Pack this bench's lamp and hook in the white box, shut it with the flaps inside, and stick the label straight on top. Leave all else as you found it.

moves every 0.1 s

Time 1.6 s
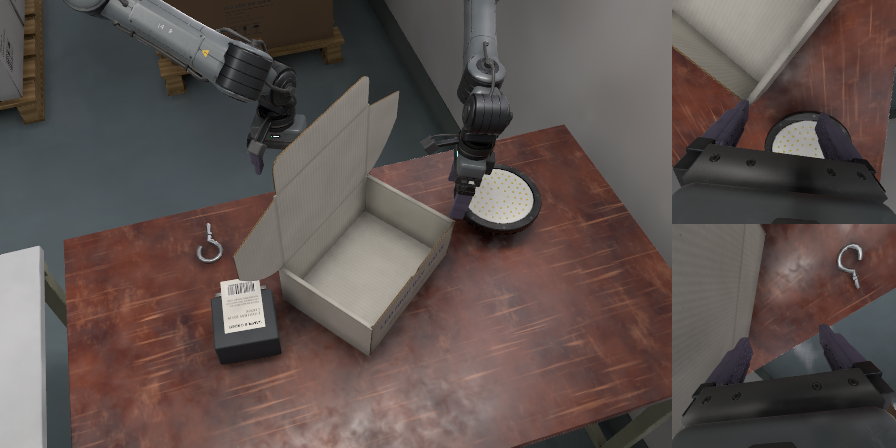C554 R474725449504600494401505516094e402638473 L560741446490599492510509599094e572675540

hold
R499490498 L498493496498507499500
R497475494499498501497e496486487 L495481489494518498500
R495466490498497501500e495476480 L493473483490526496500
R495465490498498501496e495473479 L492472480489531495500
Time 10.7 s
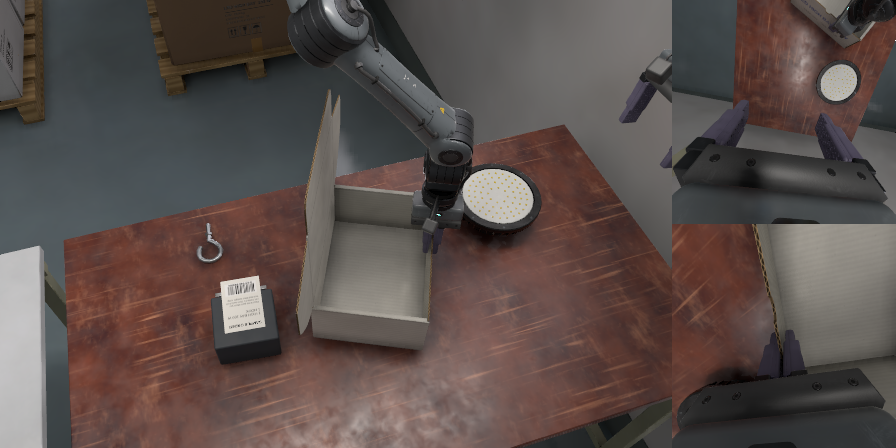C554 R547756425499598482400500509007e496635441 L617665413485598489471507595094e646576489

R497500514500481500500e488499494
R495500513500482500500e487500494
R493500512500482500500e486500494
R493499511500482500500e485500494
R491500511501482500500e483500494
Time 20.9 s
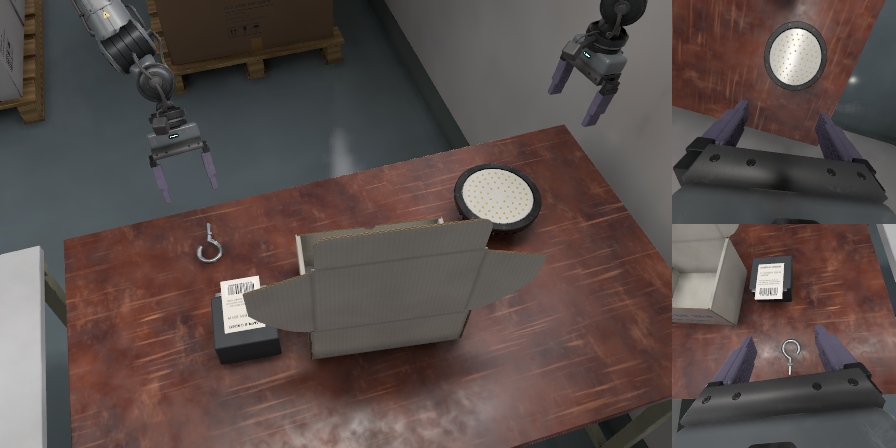C554 R429728435525574438407500462082e368627517 L611701468487598487460507592094e631611547

R500522500e500521500 L500521500e500521500
R500519500e500520501 L500519500e500520500
R500518500e500519501 L500519500e500519500
R500519500e500519500 L500519500e500519500
R500519500e500519500 L500519500e500519500
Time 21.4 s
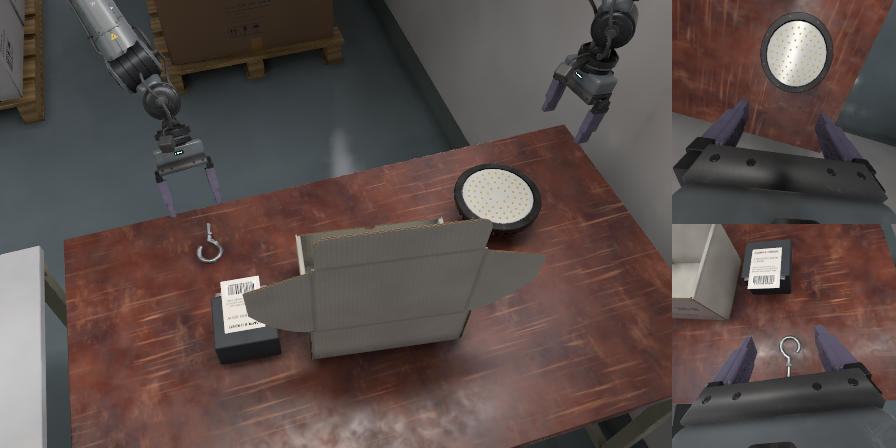C554 R429739435525574438407500462082e368638517 L611712468487598487460507592094e631622547

R500518500e500519501 L500518500e500519500
R500518500e500519500 L500518500e500519500
R500519500e500519500 L500519500e500519500
R500520500e500520500 L500520500e500519500
R500519500e500519500 L500518500e500518500
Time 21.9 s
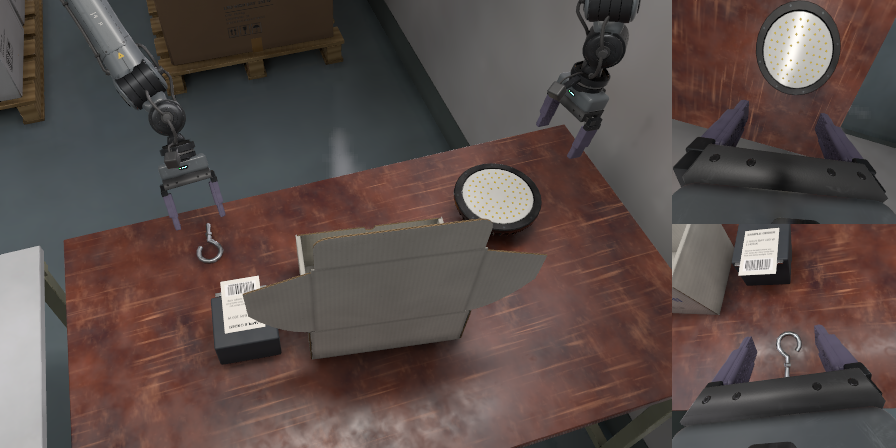C554 R429749435525574438407500462082e368649517 L611723468487598487460507592094e631632547

R500516500e499518502 L500516500e500517500
R500511500e499516504 L500511500e500515501
R500507500e499510503 L500506500
hold
R500500500
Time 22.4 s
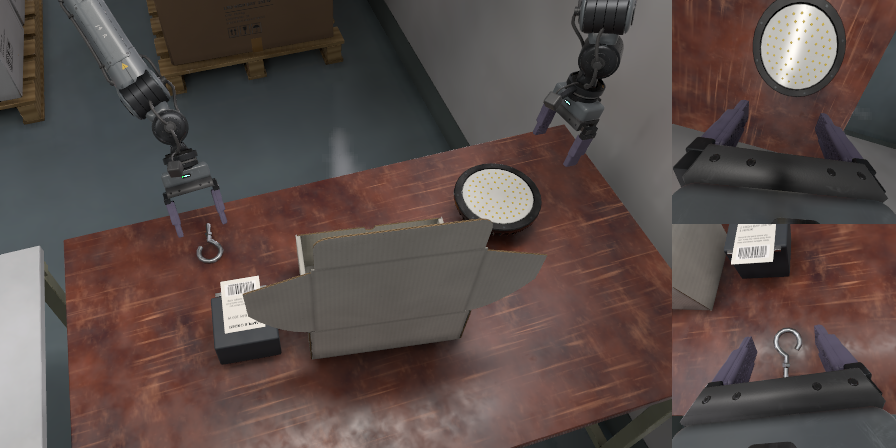C554 R429755435525574438407500462082e368655519 L611728468487598487460507592094e631638548

hold
L500502500
hold
R501504498
R502514495
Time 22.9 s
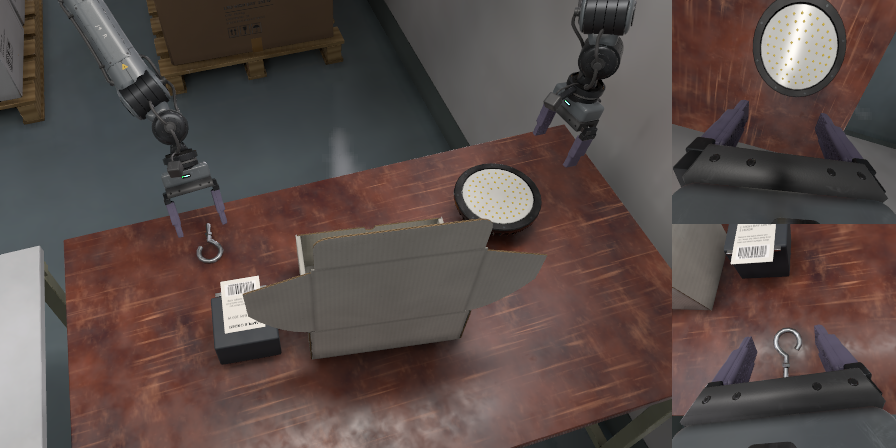C554 R429755435525574438407500462082e368655518 L611728468487598487460507592094e631638548

R503524492
R504526492
R503524493
R502519496
R501514498
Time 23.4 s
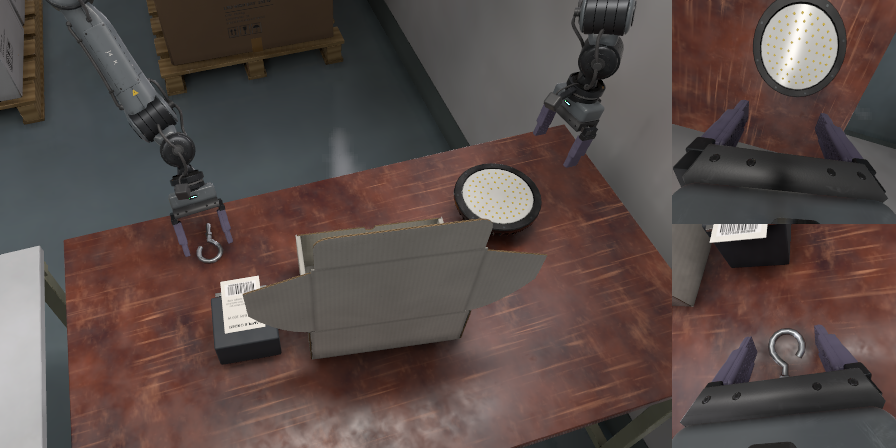C554 R431768431525574438407500462082e373659506 L611728468487598487460507592094e631638548

R501512498
R500511498
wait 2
R500501500
hold
R500501500500500500460
R500501500500500500460
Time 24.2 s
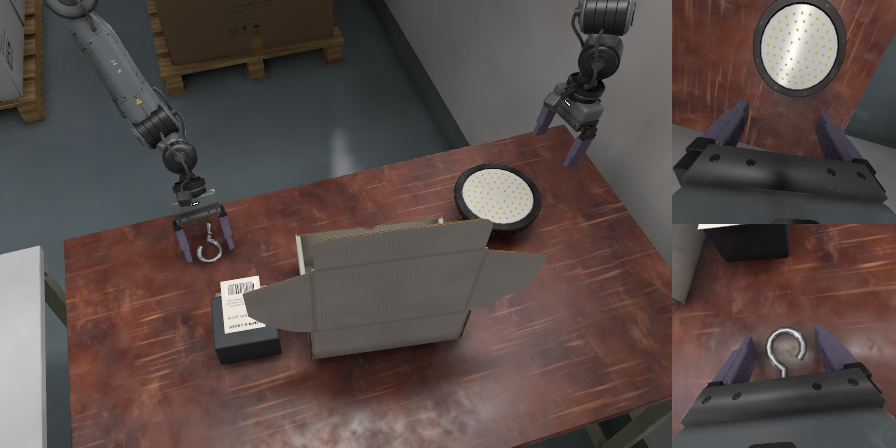C554 R431772430525574438407500462082e375661503 L611728468487598487460507592094e631639548

R500501500500500501460
hold
R499501500500500500473
hold
R499499500
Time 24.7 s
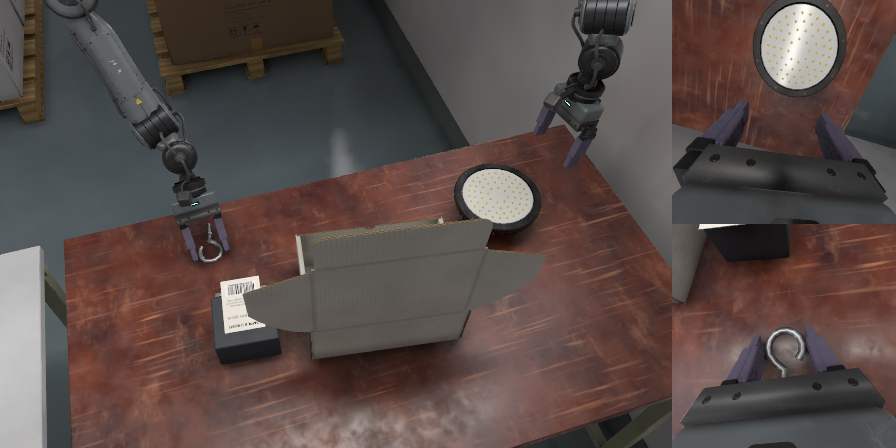C554 R431772430526574438408500462058e375661503 L611728468487598487460507592094e631639548

R499490500
R500479501
R499472503
R497470505
R497470507
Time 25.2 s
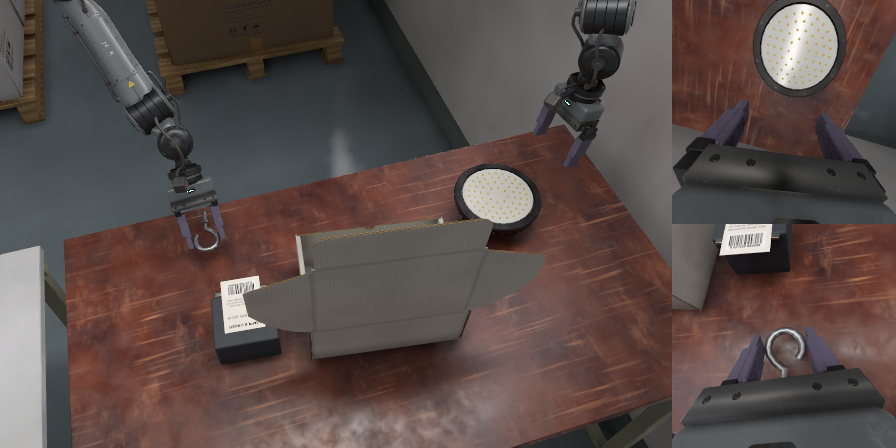C554 R430761432525574438407500462058e370657512 L611728468487598487460507592094e631639548

R498473508
R499485505
hold
R500499499
hold
